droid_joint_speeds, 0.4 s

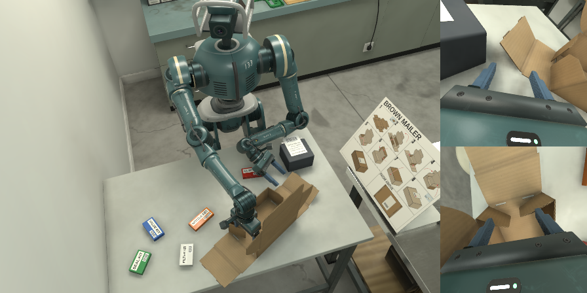R joints 78 -1 -73 19 -111 83 84, 642 -120 87, 2 -1 -100, -90 -44 -1, 87. L joints 23 13 -72 102 -32 -114 -73, 402 107 21, 65 55 -52, 71 -69 15, 71. Torso joints 437. Base. Camera 1217 -277 1284, -64 11 -76, 25 96 -8

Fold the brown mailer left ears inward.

[0.02, -0.09, 0.00, -0.18, 0.01, -0.03, -0.08, 0.20, -0.07, 0.07, 0.35, -0.06, -0.05, 0.37, -0.26, 0.35, 0.001, 0.000, 0.000, 0.000]
